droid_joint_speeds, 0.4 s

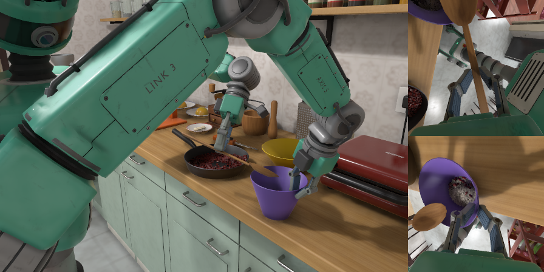R joints 132 -12 13 83 25 -50 -12, 550 -49 95, -8 33 -94, 21 -92 -34, 7. L joints 108 34 73 97 -36 -78 18, 419 107 164, -49 -40 -77, -40 -68 61, 16. Torso joints 293. Base. Camera 140 -589 469, 30 89 -34, 94 -33 -2

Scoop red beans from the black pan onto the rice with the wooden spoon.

[0.00, 0.00, 0.00, 0.00, 0.00, 0.00, 0.00, 1.00, -0.15, -0.05, 0.02, -0.28, 0.36, -0.23, -0.04, 1.00, 0.000, 0.000, 0.000, 0.000]
